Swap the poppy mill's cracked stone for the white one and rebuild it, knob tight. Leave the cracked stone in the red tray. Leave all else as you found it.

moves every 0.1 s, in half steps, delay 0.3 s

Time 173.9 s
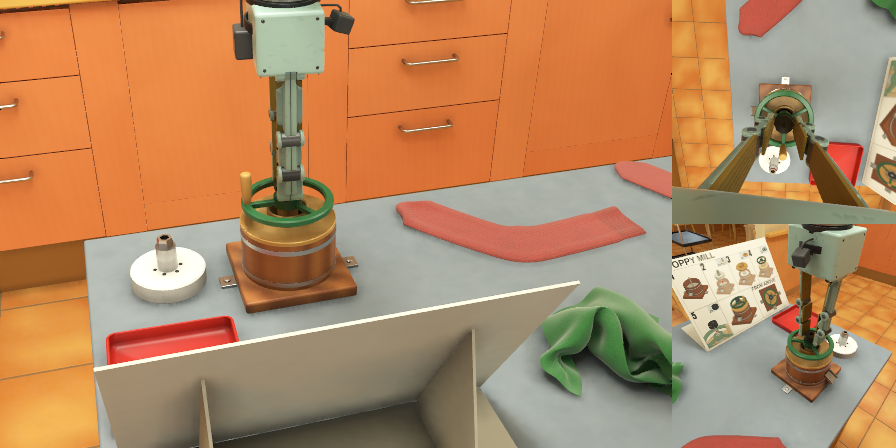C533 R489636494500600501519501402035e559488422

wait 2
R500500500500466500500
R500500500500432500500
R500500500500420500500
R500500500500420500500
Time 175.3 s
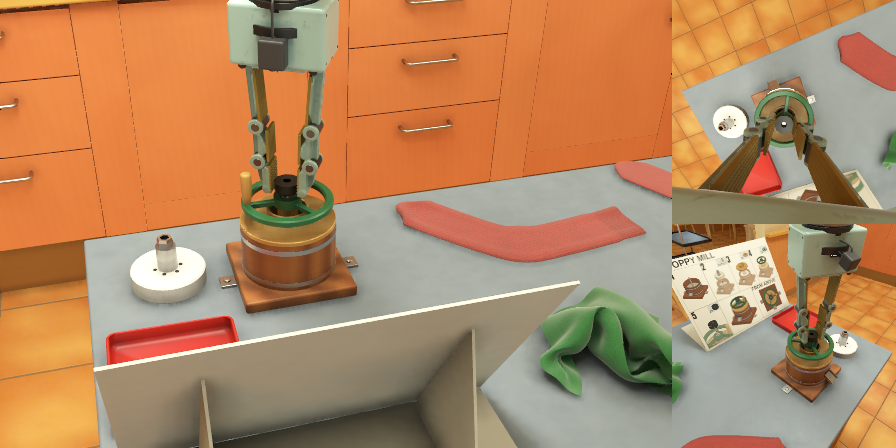C533 R489636494499600500600501494034e559488422

R500500500501420498500
R500500500502420501500
R500500500502420501500
R500500500501420498500
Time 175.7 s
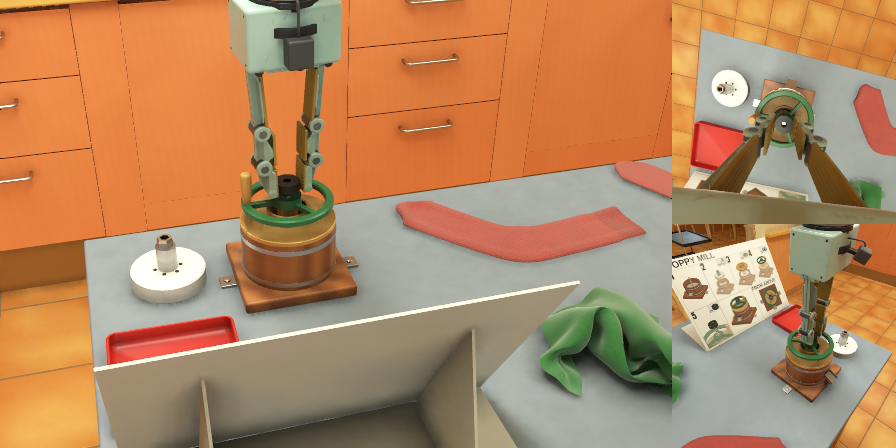C533 R489636494500600500585500552034e559489422

R500500500501420498500
R500500500502420501500
R500500500502420501500
R500500500503420499500
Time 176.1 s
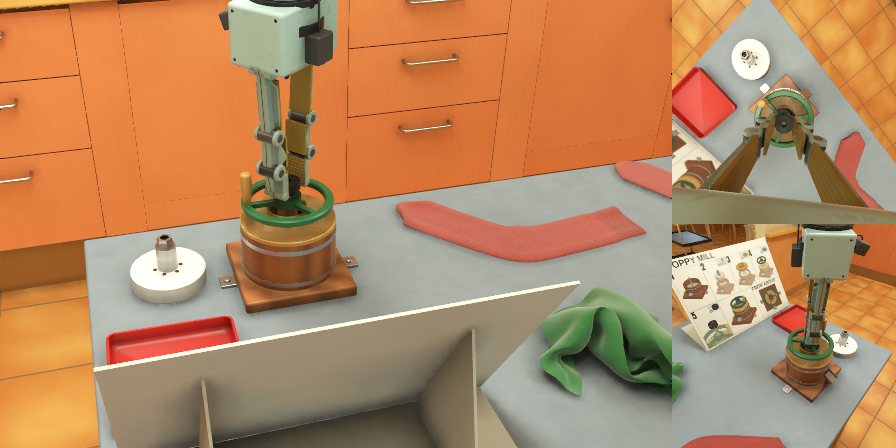C533 R489636494500600500540501592034e559489422

R500500500503420499500
R500500500503420499500
R500500500503420499500
R500500500502420501500
